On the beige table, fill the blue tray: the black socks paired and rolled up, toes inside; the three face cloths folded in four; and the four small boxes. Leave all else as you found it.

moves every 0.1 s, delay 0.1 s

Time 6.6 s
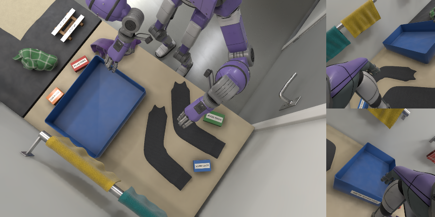C582 R455786341500600500429500429096t515488623i521606624m504606625r487607622e416710401 L525776286500600500580500560096t515512623i521394624m504394625r487393622e577777343

L478500513500505500500 B510510524
L478500514500505501500 B510510524
L478500514500505501500e489504499 B510509524
L478500514500505500500 B511509524
L478500513500504500500 B511510524
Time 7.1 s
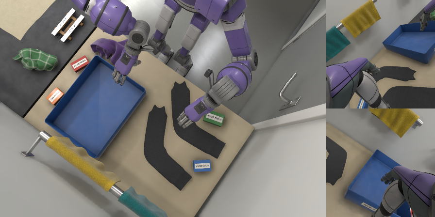C582 R463786328500600500436500423096t515488623i521606624m504606625r487607622e419710384 L526777286500600500580500560096t515512623i521394624m504394625r487393622e581779339

L479500512500504500500 B510510523
L480500513500505500500 B510509522
L480500514501505500500 B509509522
L480500512501504501500 B509509521
L481500511500504501500 B509508520
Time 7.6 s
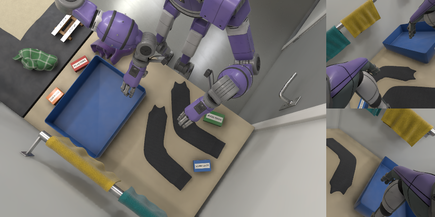C582 R472786316500600500443500418096t515488623i521606624m504606625r487607622e423710368 L526777286501600500580499560096t515512623i521394624m504394625r487393622e584779335

L483500510500504500500 B509507519
L484500510500503500500 B508507518
L485499510500503500500 B507507517
L487500508500503500500e490504498 B506506515
L489500506500503500500e491504498 B505505512
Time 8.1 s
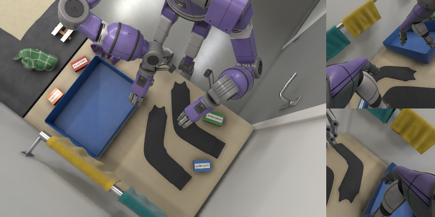C582 R478786307500600500449500414096t515488623i521606624m504606625r487607622e427710355 L525777286500600500580500560096t515512623i521394624m504394625r487393622e586780332

L489500507 B505504511
L491500506500502500500 B504504509
L493500504 B503503507
L496500503500501501500 B502502505
L497499502 B502501504
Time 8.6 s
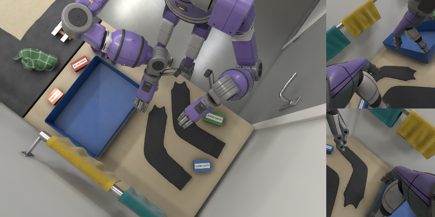C582 R484786302500600500452500412096t515488623i521606624m504606625r487607622e429710349 L526777286500600500580500560096t515512623i521394624m504394625r487393622e586781330

hold
hold
hold
hold
R502501501500499500500t500505501i500495501m500494500r500495500 L502502498500496500500t500495501i500505501m500506500r500506500e507498501
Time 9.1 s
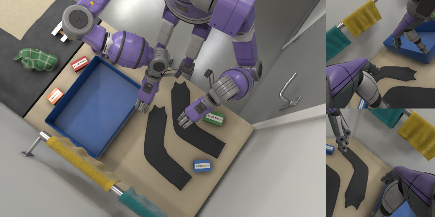C582 R484786301500600500453500412096t515488623i521606624m504606625r487607622e430710348 L526776286500600500580500561096t515512623i521394624m504394625r487393622e586781330

R505502502500498500500t500511501i500489501m500489500r500489500 L504505495500491500500t500489501i500511501m500511500r500511500e508498503
R508503504500497500500t500511501i500488501m500488500r500488500 L507507492500487500500t500489501i500512501m500512500r500512500
R509504504500496500500t500512500i500488500m500488500r500488500 L509508491500485500500t500488500i500512500m500512500r500512500
R508504504500496500500t500512500i500489500m500488500r500488500 L509509490500484500500t500488500i500511500m500512500r500512500
R508504504500496500500t500512500i500489500m500488500r500488500 L508509490500483500500t500488500i500511500m500512500r500512500
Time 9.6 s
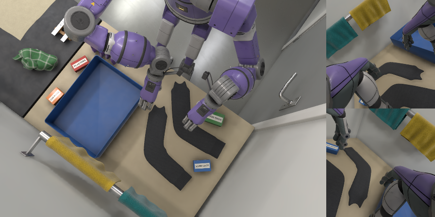C582 R487787302500600500456500410081t515499624i521594626m504595625r488595622e431711347 L528779283500600500570500572081t515501624i521406626m504405625r488405622e588782332

R509504504500496500500t500513500i500489500m500488500r500488500 L508509490500483500500t500487500i500511500m500512500r500512500
R509504504500496500500t500506500i500493500r500493500 L509508490500484500500t500489500i500511500m500511500r500511500
R510504505500496500500t500507500m500498500r500495500 L509509490500483500500t500493500i500504500m500502500r500505500
R510504505500496500500t500499500i500498500m500498500r500498500 L509509491500483499500t500501500i500501500m500501500
R509504505500496500500t500503500i500496500m500496500r500496500 L509509491500483499500t500498500i500502500m500502500r500502500
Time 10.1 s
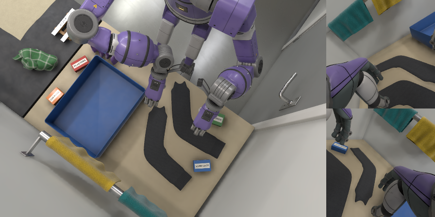C582 R492789305500600500464500407048t515515624i521578626m504578625r488579622e433713345 L533784277499600500541500591044t515482624i521424626m504423625r488424622e587784336

R508504504500496500500t500503500m500498500 L509508490499484500500t500492499i500507499m500504499r500502500
R509504504500496500500t501517497i500491498m500496499 L508509490499484500500t500499500i500502500m500502500
R509504504500496500500t500502500i500499500m500499500 L508509490500483500500t500495500i500503500m500502500
R509504504500496500500t500508498i500495499m500496499e505500497 L509508490500483500500t500503500i500498500m500500501
R509504504500495500500t499493501i500504501m500500501e505500497 L509508490500483500500t500501500
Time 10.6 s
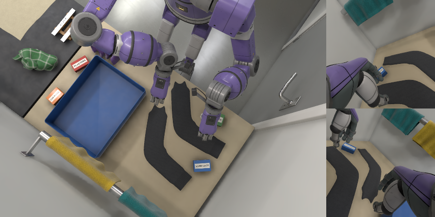C582 R497791307500600500471500404032t516526623i521571625m504574625r488575622e435715344 L538789272499600500511500599038t515479624i521427625m504425625r488425622e584786337

R509504504500496500500e503501498 L508509490500484500500
R509504505500496500500e504503498 L508509490500484499500
R509504505500496500500i500501500e506502497 L509509490500484499500
R509505505500496500500 L509509490500483500500
R509504504500496499500 L509508490500483500500
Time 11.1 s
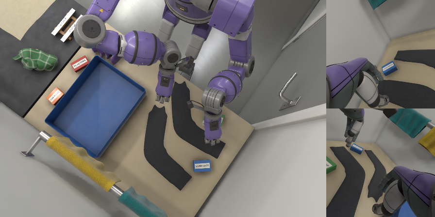C582 R502794310500600500479500402040t515519624i521574625m504574626r488575622e438716342 L543794266500600500480500598040t515480624i521426625m504425626r488425622e579787337

R509504504500496499500 L509508490500483500500
R508505504500496500500 L508509490500483500500
R508505504500496501500 L508509490499484499500
R508505504500496500500 L509509490499484499500
R507505503500497500500 L509508490500484500500
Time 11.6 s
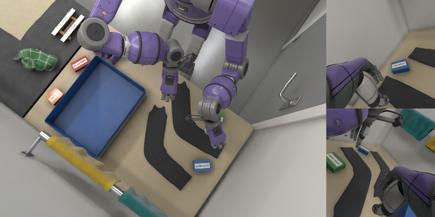C582 R507796312500600500486500401040t515519624i521574625m504574626r488575622e441718341 L547798261500600500450500587040t515480624i521426625m504425626r488425622e573788335

R507506503500497500500 L509509490500483500500
R507508503500496500500e501513500 L508511490500483500500
R510514505500495500500e501523501 L508516489500484500500
R513522507500493500500e502532502 L508521488500485500500
R515531507500492500500e501546506 L507526488500487499500
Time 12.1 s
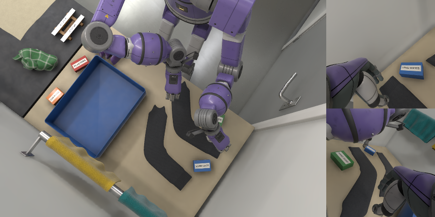C582 R511800314500600500493500400040t515519624i521574625m504574626r488575622e442724340 L552804255499600500426499568040t515480624i521426625m504425626r488425622e567788332

R513536506500493499500e499553512 L506527489500489499500
R509532505500495499500e499545514 L504523492499491500500
R505521503500497500500e501525509 L503515495499494500500
R502510502 L502508498
R501503501
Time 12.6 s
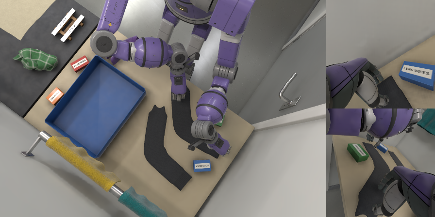C582 R517816317500600501504501400040t515519624i521574625m504574626r488575622e443745345 L555816250500600500415500552040t515480624i521426625m504425626r488425622e563788331

hold
hold
R500504500 L500503500
R500508500e499511505 L500507500
R500510500e498515507 L500510501
R500509500e499514507 L500510501
